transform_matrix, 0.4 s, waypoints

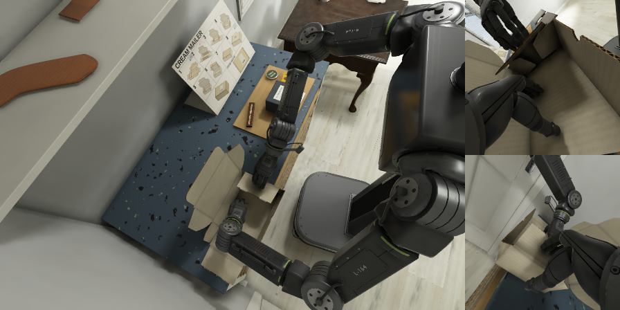R 393 121 892, 4 17 -98, 25 95 18, 65, tips 13 0 104, 18 77 106, 3 78 105, -11 79 102, -23 79 90. L 452 266 815, 7 0 -100, -4 100 -1, 70, tips 13 1 105, 17 -82 105, 3 -81 106, -10 -83 102, -23 -83 88. Base. Camera 313 391 1759, 25 -34 -91, -94 -31 -14
right matrix: -0.968 0.247 0.044 0.393 0.251 0.952 0.173 0.121 0.001 0.179 -0.984 0.892; gripper: 0.065; thumb: 0.013 0.000 0.104; index: 0.018 0.077 0.106; middle: 0.003 0.078 0.105; ring: -0.011 0.079 0.102; little: -0.023 0.079 0.090
left matrix: -0.997 -0.037 0.068 0.452 -0.038 0.999 -0.004 0.266 -0.068 -0.006 -0.998 0.815; gripper: 0.070; thumb: 0.013 0.001 0.105; index: 0.017 -0.082 0.105; middle: 0.003 -0.081 0.106; ring: -0.010 -0.083 0.102; little: -0.023 -0.083 0.088
base: 0.000 0.000 0.000

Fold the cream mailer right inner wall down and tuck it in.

right matrix: -0.968 0.249 0.042 0.394 0.252 0.953 0.165 0.121 0.001 0.171 -0.985 0.890; index: 0.017 0.079 0.105; middle: 0.003 0.078 0.106; little: -0.023 0.080 0.090
left matrix: -0.975 -0.222 0.027 0.402 -0.224 0.973 -0.059 0.273 -0.013 -0.064 -0.998 0.887; gripper: 0.063; thumb: 0.012 -0.003 0.105; index: 0.017 -0.079 0.105; middle: 0.003 -0.080 0.105; ring: -0.010 -0.081 0.102; little: -0.023 -0.081 0.090
